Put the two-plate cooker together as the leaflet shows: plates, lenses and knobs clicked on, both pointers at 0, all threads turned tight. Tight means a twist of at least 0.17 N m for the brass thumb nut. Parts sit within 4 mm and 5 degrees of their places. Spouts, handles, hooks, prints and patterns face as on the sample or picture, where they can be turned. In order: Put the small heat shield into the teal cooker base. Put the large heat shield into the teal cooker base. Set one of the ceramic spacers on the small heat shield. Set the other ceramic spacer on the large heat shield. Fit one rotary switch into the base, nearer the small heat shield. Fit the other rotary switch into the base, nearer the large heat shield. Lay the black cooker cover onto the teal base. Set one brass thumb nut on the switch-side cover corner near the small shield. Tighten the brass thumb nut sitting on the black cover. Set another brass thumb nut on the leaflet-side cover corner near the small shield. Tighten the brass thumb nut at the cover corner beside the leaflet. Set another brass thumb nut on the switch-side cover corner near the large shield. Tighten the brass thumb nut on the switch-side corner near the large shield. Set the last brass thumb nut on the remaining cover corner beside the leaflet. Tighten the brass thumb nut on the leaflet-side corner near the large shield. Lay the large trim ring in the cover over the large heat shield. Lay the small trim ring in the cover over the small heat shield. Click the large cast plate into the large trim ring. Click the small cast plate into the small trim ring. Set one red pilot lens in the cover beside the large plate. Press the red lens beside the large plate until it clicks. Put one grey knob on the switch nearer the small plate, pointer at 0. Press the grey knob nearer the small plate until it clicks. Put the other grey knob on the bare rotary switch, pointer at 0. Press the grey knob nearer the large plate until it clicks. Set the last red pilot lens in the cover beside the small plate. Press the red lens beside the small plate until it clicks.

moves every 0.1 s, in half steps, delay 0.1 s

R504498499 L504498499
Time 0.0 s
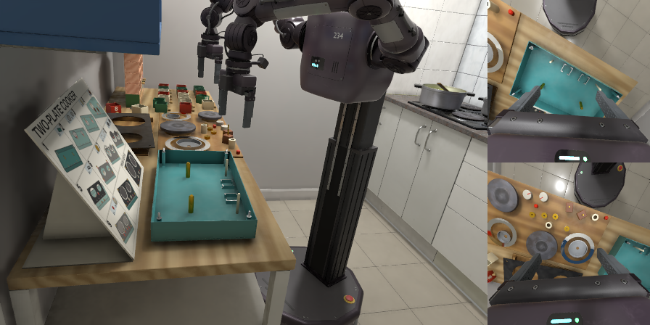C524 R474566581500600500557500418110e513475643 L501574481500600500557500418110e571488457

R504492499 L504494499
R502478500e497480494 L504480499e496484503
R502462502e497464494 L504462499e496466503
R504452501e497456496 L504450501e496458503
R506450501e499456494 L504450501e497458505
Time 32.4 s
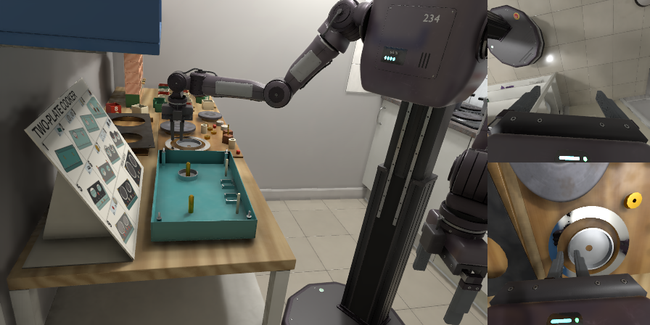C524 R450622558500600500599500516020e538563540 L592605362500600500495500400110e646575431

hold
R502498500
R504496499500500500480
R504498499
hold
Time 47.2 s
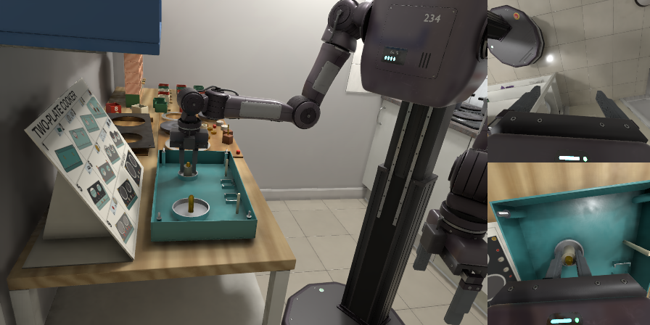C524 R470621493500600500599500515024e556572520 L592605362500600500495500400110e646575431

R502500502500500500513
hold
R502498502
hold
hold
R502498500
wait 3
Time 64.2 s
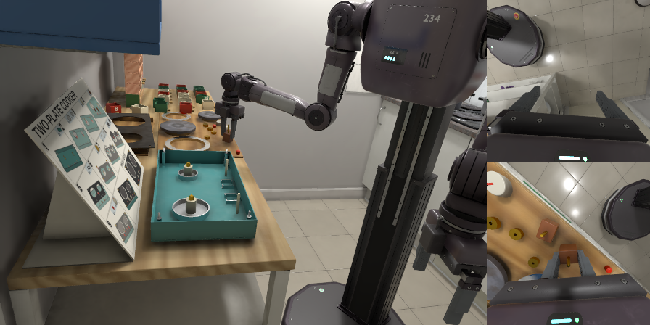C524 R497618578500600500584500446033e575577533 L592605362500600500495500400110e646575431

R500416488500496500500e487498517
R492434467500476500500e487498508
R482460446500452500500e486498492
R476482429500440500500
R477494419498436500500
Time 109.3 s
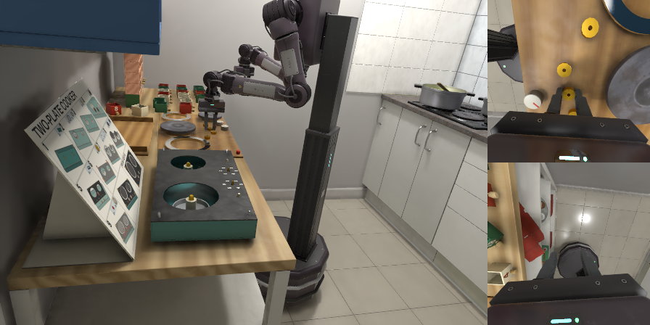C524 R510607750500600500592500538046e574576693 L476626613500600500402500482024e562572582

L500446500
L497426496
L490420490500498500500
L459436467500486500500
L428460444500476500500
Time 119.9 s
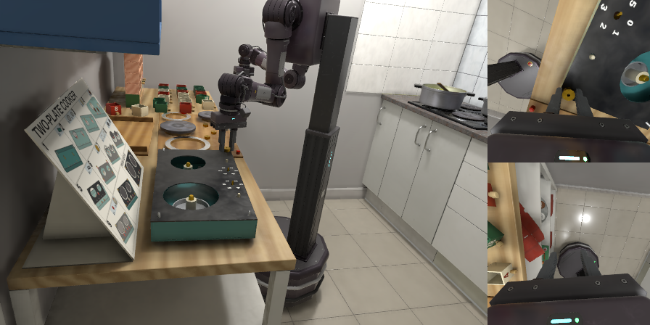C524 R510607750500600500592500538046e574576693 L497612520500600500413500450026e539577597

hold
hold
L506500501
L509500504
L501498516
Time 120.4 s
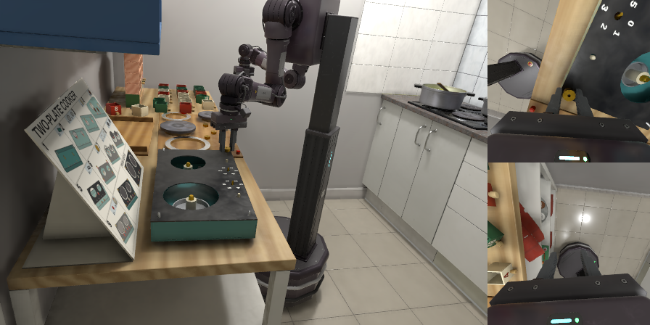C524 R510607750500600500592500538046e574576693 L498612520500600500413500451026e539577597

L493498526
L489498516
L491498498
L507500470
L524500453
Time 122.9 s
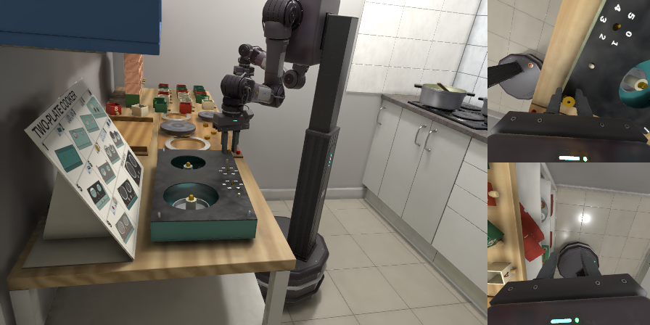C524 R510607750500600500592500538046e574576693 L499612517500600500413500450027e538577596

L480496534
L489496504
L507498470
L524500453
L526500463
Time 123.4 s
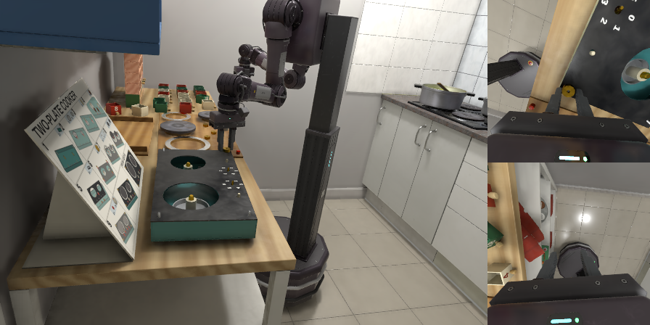C524 R510607751500600500592500538046e574576693 L497612520501600501413501450027e539577597

L519500490
L497500527
L479498549
L477500539
L485498509
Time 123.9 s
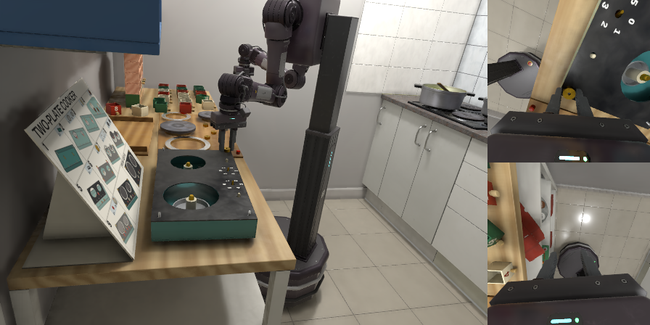C524 R510607750500600500592500538046e574576693 L497612522500600500413500450026e540577598

L507498472
L523500451
L527498458
L518500488
L499500527
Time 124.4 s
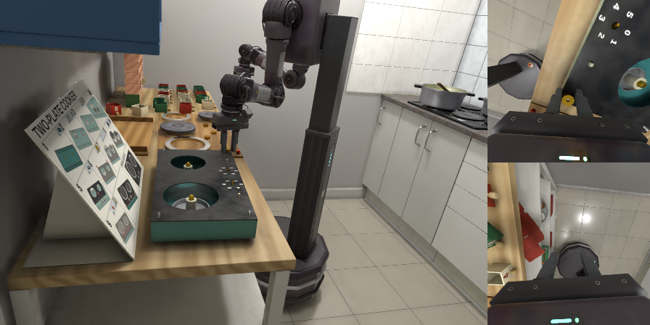C524 R510607750500600500592500538046e574576693 L500612517500600500413501450026e538578595

L479498549
L475498539
L484498513
L504498487
L518500476
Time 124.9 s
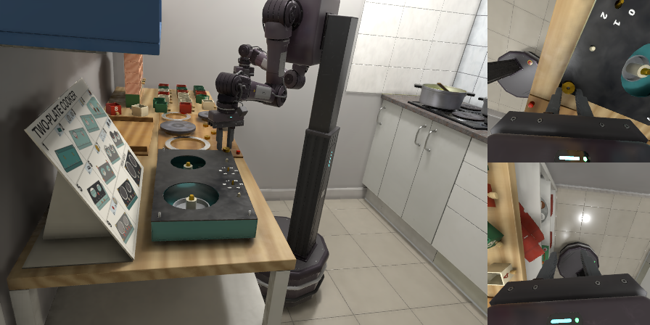C524 R510607751500600500592500538046e574576693 L495612523501600500413501450026e540577598

L516500479
hold
hold
hold
hold
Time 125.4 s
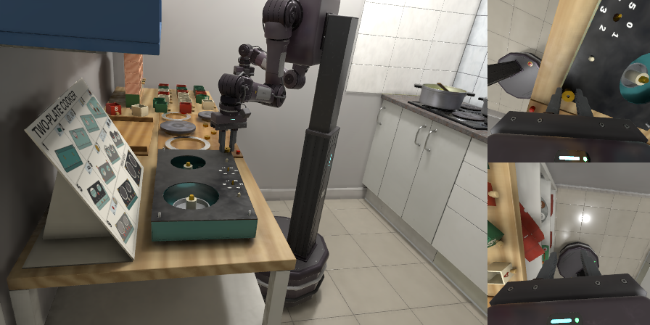C524 R510607750500600500592500538046e574576693 L498612520500600500413500450026e539577597

hold
L507498503
L508498509
L500498520
L491498530
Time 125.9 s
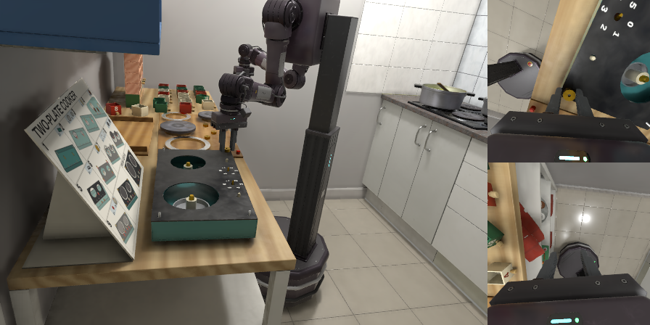C524 R510607750500600500592500538046e574576693 L498612520500600499413500450027e539577598

L488498523502500500500
L490498502
L507498472
L526500452
L527500460
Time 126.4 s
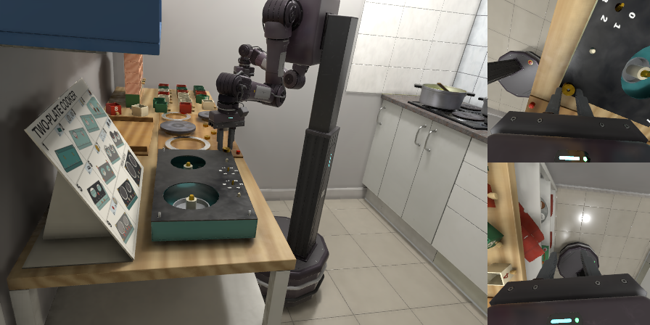C524 R510607751500600499592500538046e574576693 L497612521501600501413501450026e539577598

L519502490
L499500529
L479498549
L475498541
L484498511
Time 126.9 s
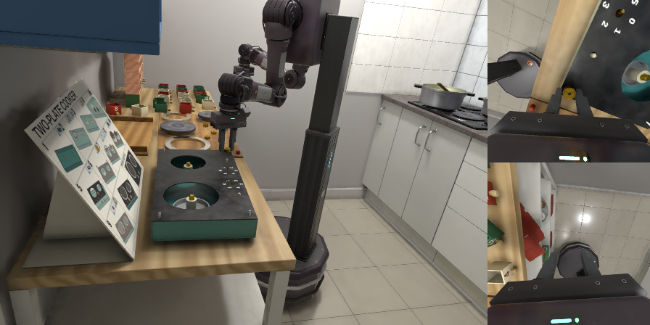C524 R510607750500600500592500538046e574576693 L496612523500600500413500450026e540577599

L505498475
L524500455
L526500463
L519500490
L501500524
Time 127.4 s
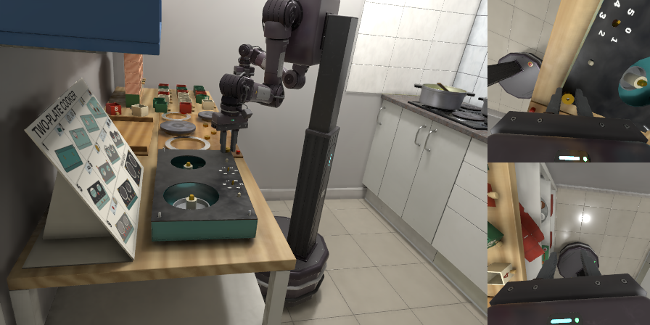C524 R510607750500600500592500538046e574576693 L499612518500600501413501450026e537577596

L483498542e524496520
L480498532
L487498507
L505498475
L520500457
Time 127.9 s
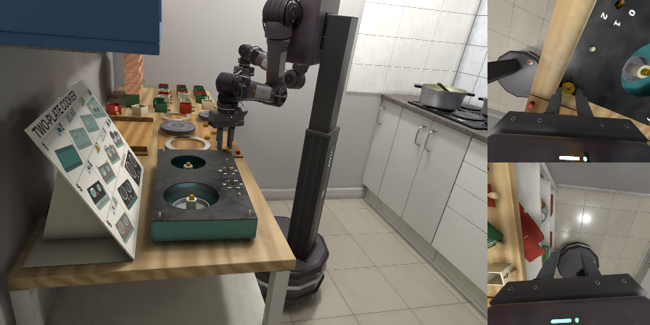C524 R510607751500600500592500538046e574576693 L496612523501600500413501450027e540577598

L524500467
L518500488
L502500510
L489498518
L491498516
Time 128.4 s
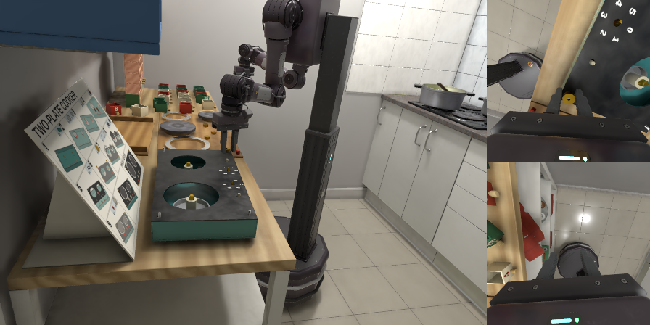C524 R510607750500600500592500538046e574576693 L498612519500600501413501450026e539577597

hold
hold
hold
hold
hold
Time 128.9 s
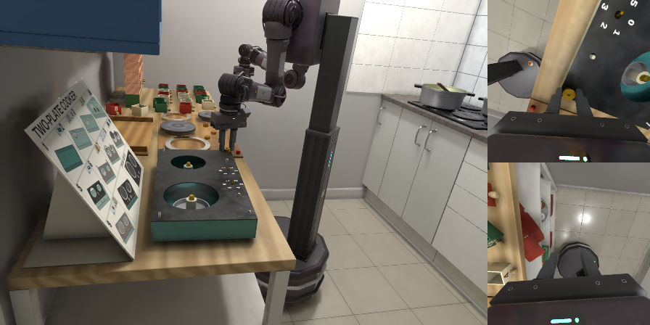C524 R510607750500600500592500538046e574576693 L497612520500600500413501450026e539577598

L502498500500500500488
hold
hold
hold
hold
hold
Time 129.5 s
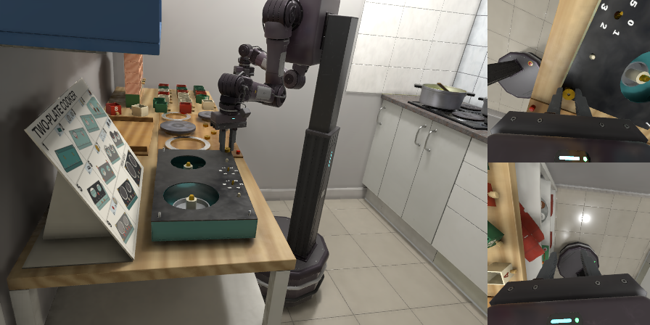C524 R510607750500600500592500538046e574576693 L497612520501600500413501450023e539577598

L502498500500520500500
L502498500500554500500
L502498500500576502500
L502498500500586502500
L502498502500588502510
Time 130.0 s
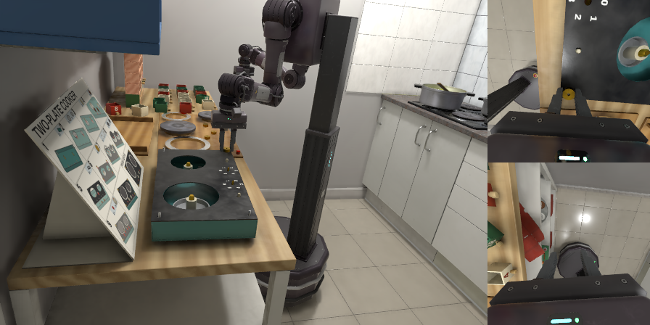C524 R510607750500600500592500538046e574576693 L497612520500600500401500489023e537577599

L502498502500588500500
L502498502500544500500e478500504
L502498500500470500500
L502498500500418500500
L502500502500402500500
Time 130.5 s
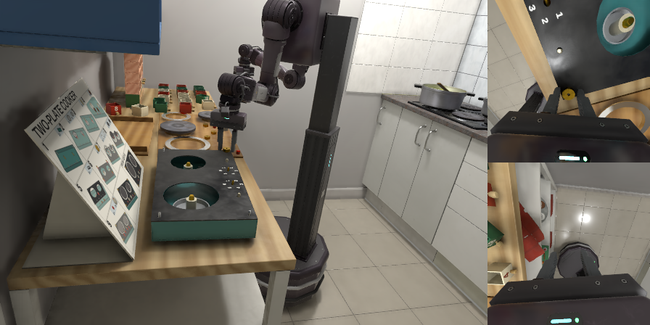C524 R510607750500600500592500538046e574576693 L497612520501600500401501512033e532577600

L502500502500400500500
L502500500500400500500
L502498500500400500500
L502498500498400500500
L502498500498400500500
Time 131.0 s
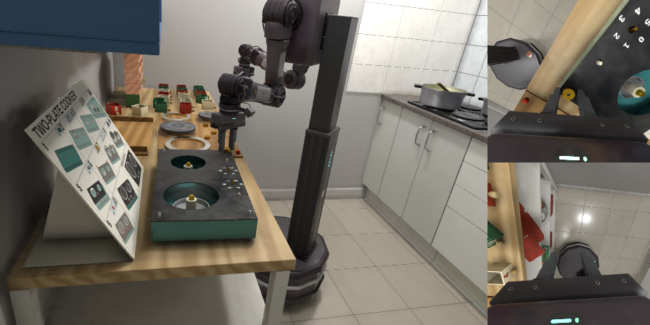C524 R510607750500600500592500538046e574576693 L497612520500600500433501426033e539577598

L502500502500400500500
L502500502500400500481
L502498500500400500500
L504498499500424500500e521496480
L502500500500464500500
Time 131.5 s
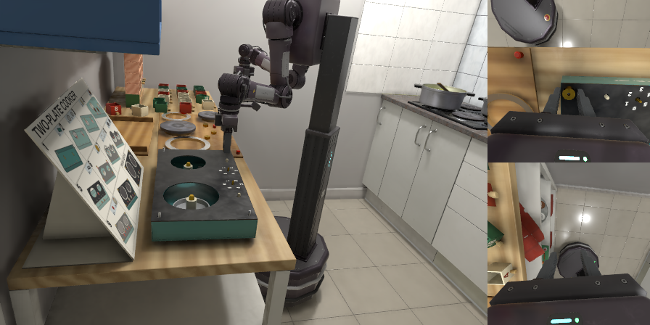C524 R510607750500600500592500538046e574576693 L497612520500600500520500402025e545577593

hold
hold
hold
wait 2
L502500500500530500500
L502500500500562500500
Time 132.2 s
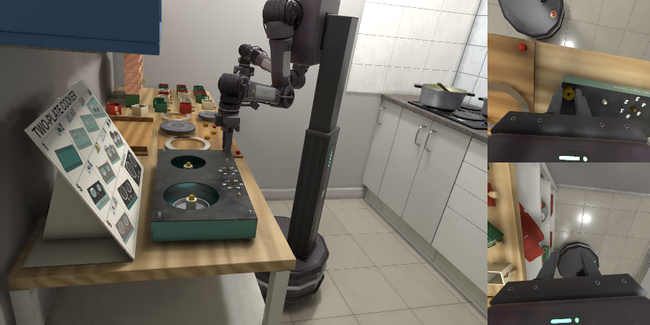C524 R510607750500600500592500538046e574576693 L497612520501600500525500403023e546577592

L502500500500576502500
L502500500500480500500
hold
hold
hold
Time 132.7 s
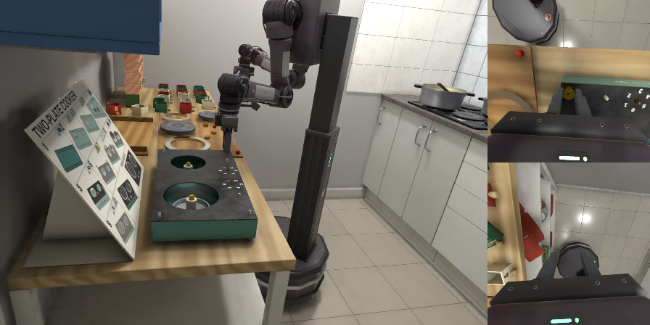C524 R510607750500600500592500538046e574576693 L497612520501600500516500401022e546577593

hold
L502498500500508500500
L502498500500518500500
L502498500500524500500
L504498499500524500500
hold
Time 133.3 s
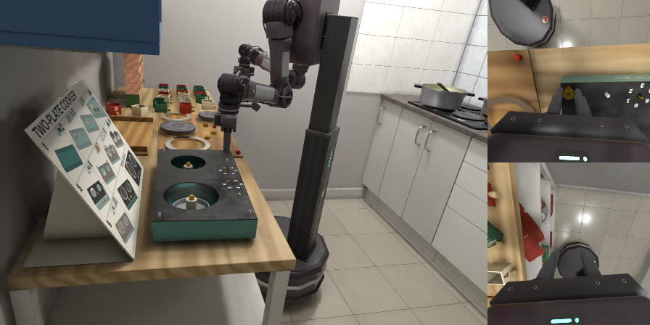C524 R510607750500600500592500538046e574576693 L497612520501600500506500400023e545577593

L502498500500508502500
hold
hold
L502498500500504500513
hold
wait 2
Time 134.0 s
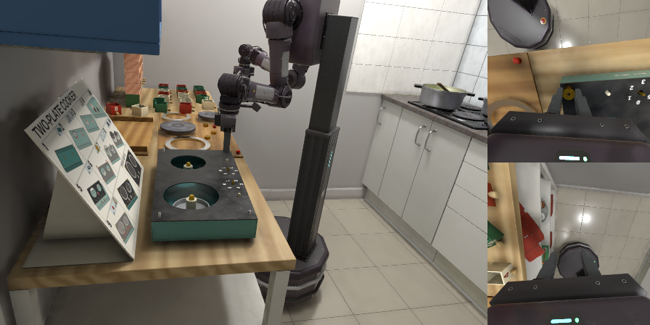C524 R510607750500600500592500538046e574576693 L497612520501600500502500400023e544577594

hold
hold
hold
hold
L502476502
L498458500500502500500
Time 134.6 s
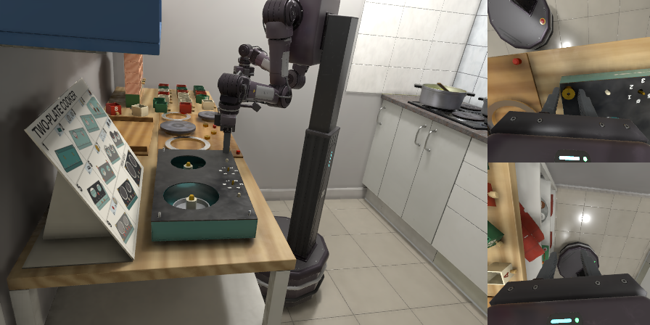C524 R510607750500600500592500538046e574576693 L497612520501600500500500400036e544577594

L477470496500512500497
L449490497500522500500
L411500504500536500500
L387502515500546500500
L383500538500546502500
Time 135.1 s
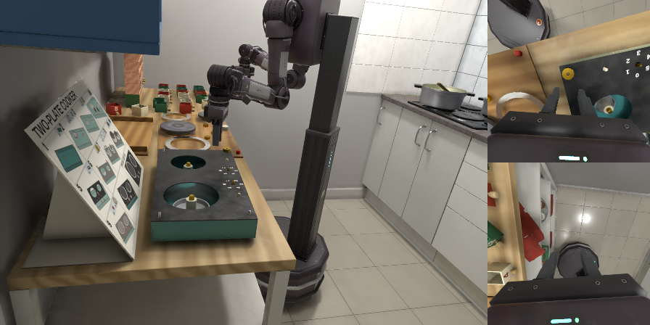C524 R510607750500600500592500538046e574576693 L486606521501600500483500401036e540577587

L391498561500542502500
L406498585500540502500
L421498598500538502500
L431498609500536502500
L440500615500534502500e494500509
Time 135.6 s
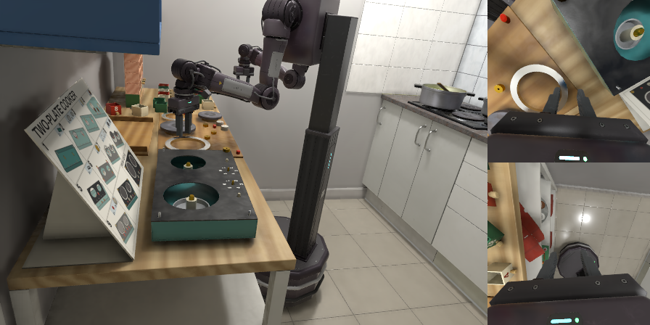C524 R510607750500600500592500538046e574576693 L457606539501600500446501416033e530577585

L449500619500534502500
L458500622500534502500
L469498626502532502500
L480498630502532502500
L496498631502534502500
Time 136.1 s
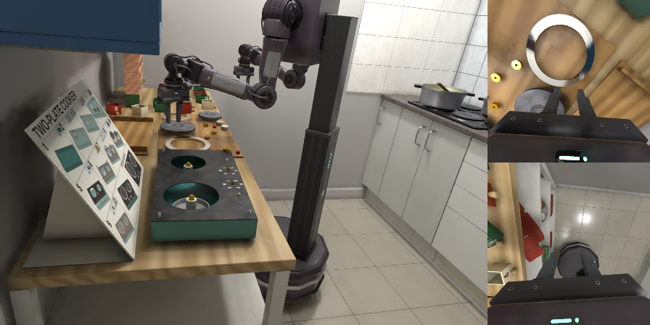C524 R510607750500600500592500538046e574576693 L443607572501600499422500438033e529577588

L514498630502534502500
L535500624500536500500
L554500616500538500500
L576500604502540500500
L592502589502540500500
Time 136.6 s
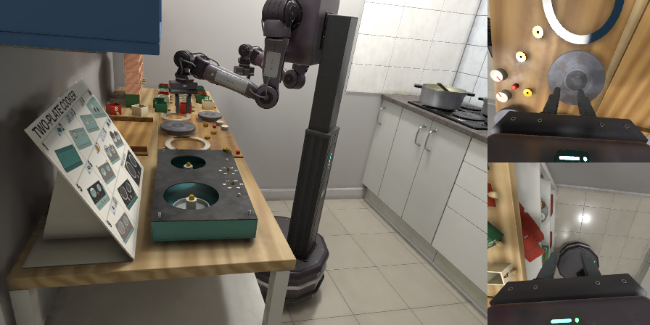C524 R510607750500600500592500538046e574576693 L449607607500600499405500468033e535577591

L596514569502538500500
L589526550502534500500
L556540526502520500500
L522546508
L506530499
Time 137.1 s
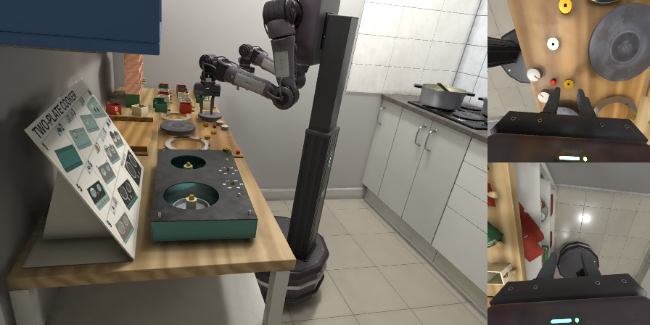C524 R510607750500600500592500538046e574576693 L471612624499600500400499499033e551575587

L502510498
hold
hold
hold
hold
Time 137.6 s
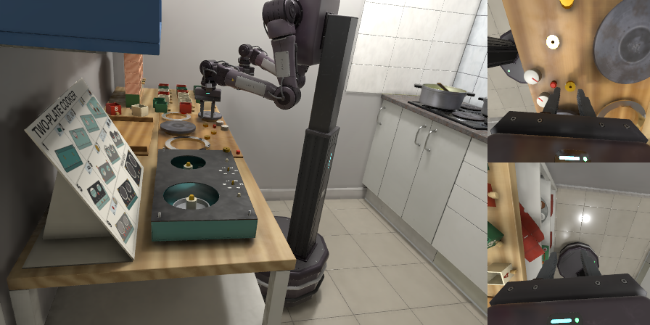C524 R510607750500600500592500538046e574576693 L471616625500600500400500499033e552575586

hold
L499500496
hold
L502498498
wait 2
L498520500
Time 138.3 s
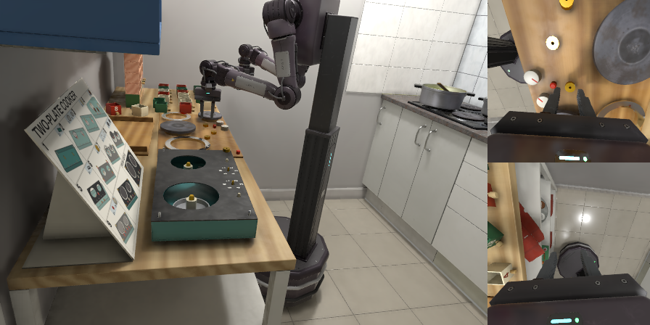C524 R510607750500600500592500538046e574576693 L471616624500600500400500499033e552575586

L496538503
L496540501
L500534500
L502520500
hold
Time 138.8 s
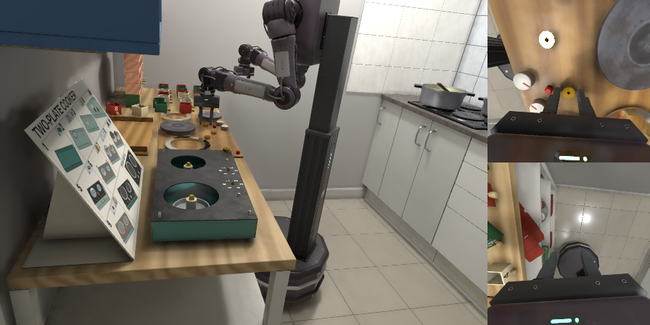C524 R510607750500600500592500538046e574576693 L470625625500600500400500499033e552575585

hold
L502500498500500500478
hold
hold
L502498500
hold
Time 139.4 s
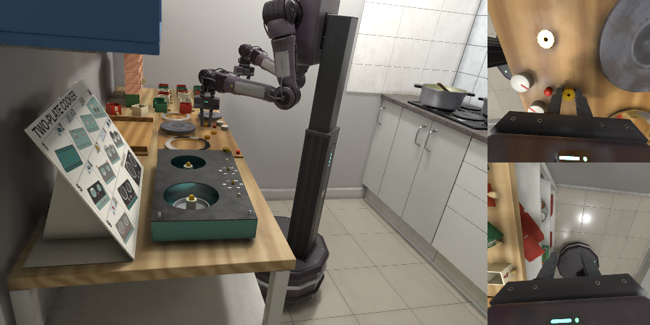C524 R510607750500600500592500538046e574576693 L470626625500600500400500499024e552575585

hold
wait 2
L502474500
L500446498
L495424497
L484416491e473508517
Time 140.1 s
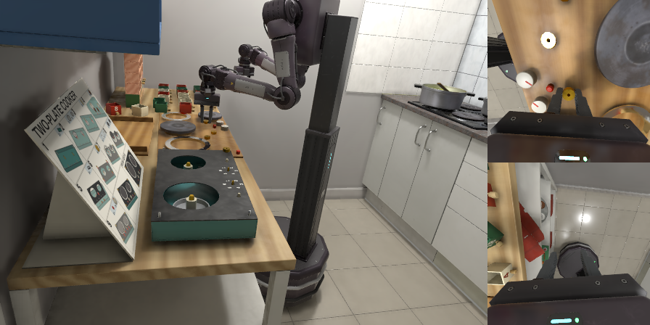C524 R510607750500600500592500538046e574576693 L470620625500600500400500499024e552575586

L448434471500488500500
L412462452500476500500
L396482434500470500500
L399490419500468500500
L424494400498468500500
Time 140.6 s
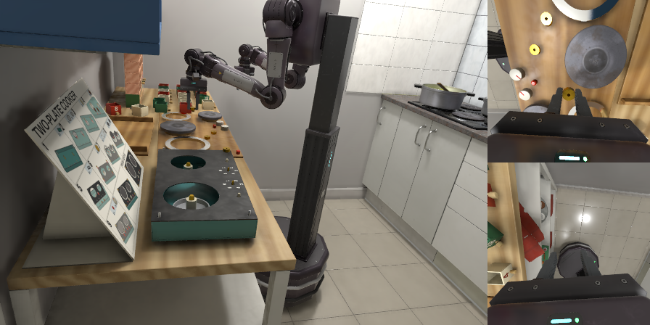C524 R510607751500600500592500538046e574576693 L453606615500600500401500484024e537578593

L454492385498466502500
L478492374498464502500
L496492371498464502500
L510492370498462500500
L523492372498460500500
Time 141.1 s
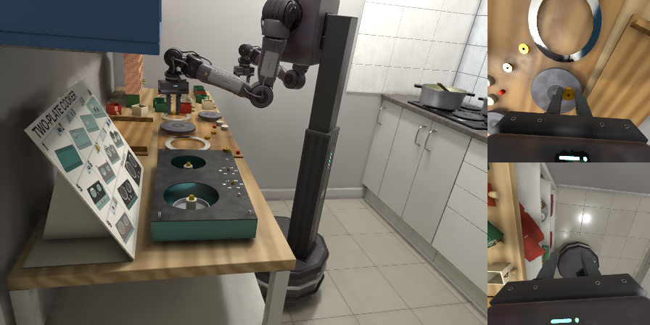C524 R510607750500600500592500538046e574576692 L440604584500600500412500453024e526577591

L533492374498458500500
L539490375498456500500
L538490375498454500500
L529490374500452498500
L514490379500454498500
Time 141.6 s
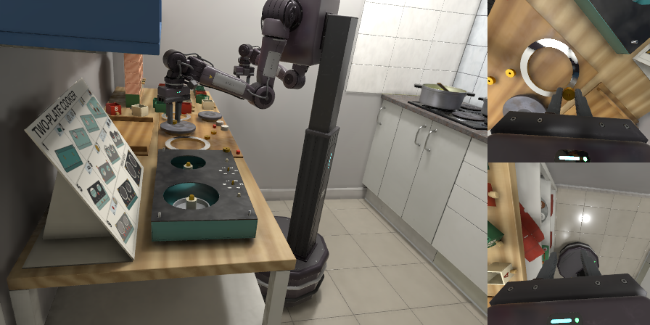C524 R510607750500600500592500538046e574576693 L448602549500600500438500421024e526577585

L499490384498460500500
L491492396496462501500
L489492410498464500500
L489492429498470500500
L492492447498478500500
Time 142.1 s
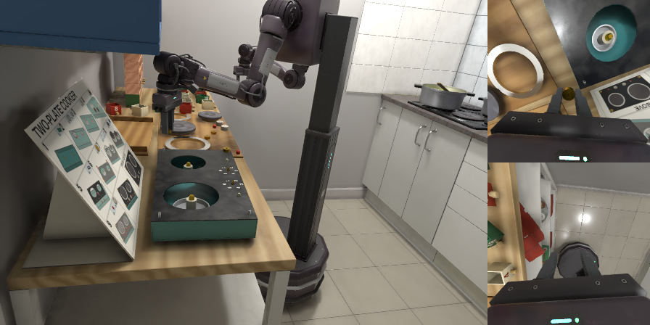C524 R510607750500600500592500538046e574576693 L448600518500600501473501404024e515572571

L499494472
L500496492
hold
hold
hold
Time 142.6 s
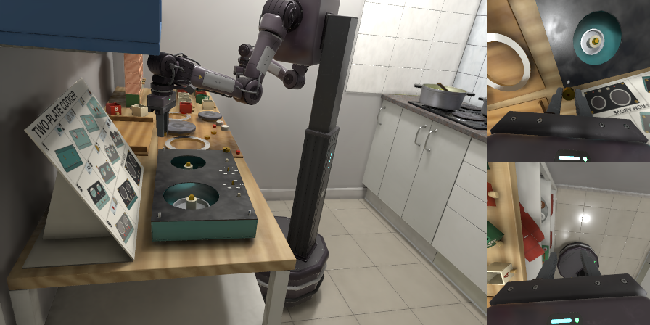C524 R510607750500600500592500538046e574576693 L446599511500600500483500402024e512570567

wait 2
L505498503
hold
L502498502500498500500
L502498502
hold
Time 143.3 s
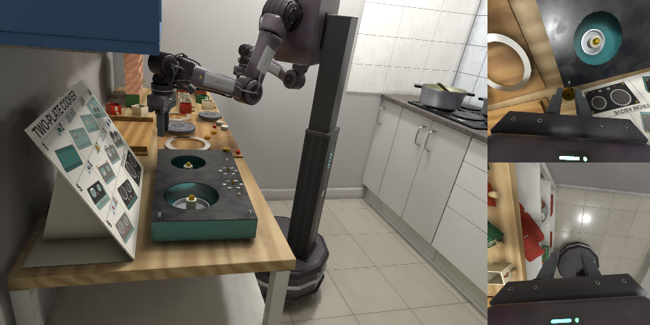C524 R510607750500600500592500538046e574576693 L446600511500600500483500401024e512570567

L504508501
L506528499500500502500
L506538499
L504538501
L504528499
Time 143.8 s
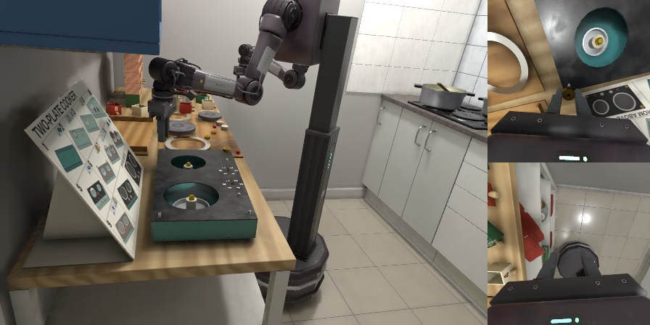C524 R510607750500600500592500538046e574576693 L447605511500600500483500401024e513570569

L504518499
L504512501
L502510502
L502508502
hold
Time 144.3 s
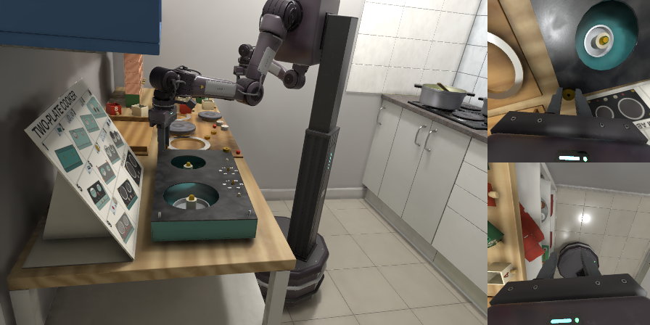C524 R510607750500600500592500538046e574576693 L447611511500600500483500401024e513571570

hold
L502498500500530500500
L502498500500562500500
L502498502500574500500
L502498502500574500500
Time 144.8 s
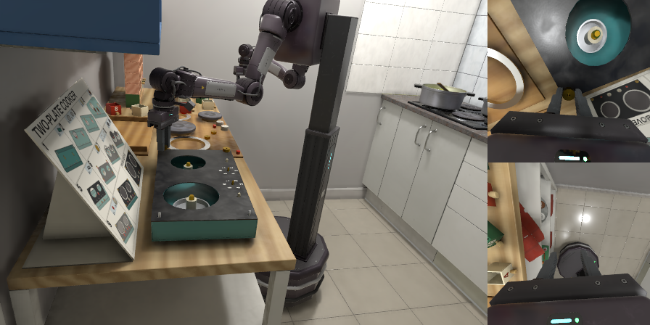C524 R510607750500600500592500538046e574576693 L447611511500600500461500408024e513571571

L502498502500574502500
L502498502500570500510
L502498502500544500500
hold
hold
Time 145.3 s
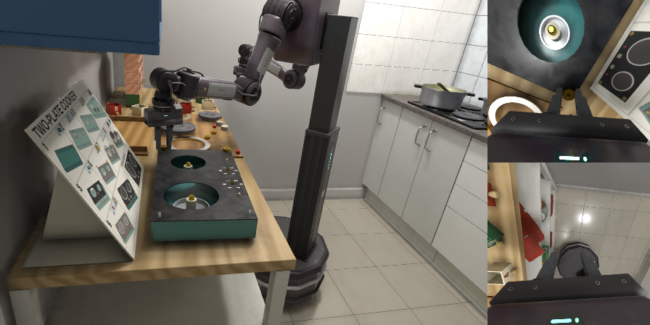C524 R510607750500600500592500538046e574576693 L447611511500600500415500448024e512571572

hold
L502498500500500500493
hold
hold
hold
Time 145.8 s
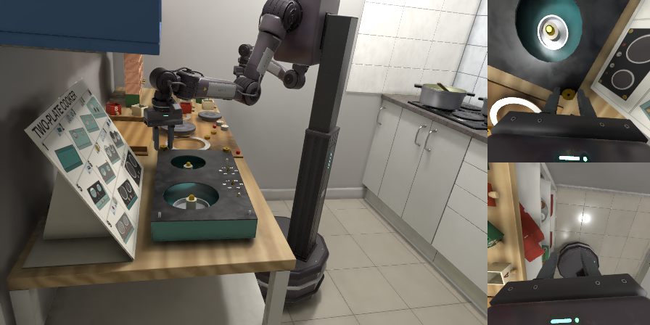C524 R510607750500600500592500538046e574576693 L447611511500600500414500448028e511571572

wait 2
L509500502
L511502506
L501502518
L493502528
L489502518
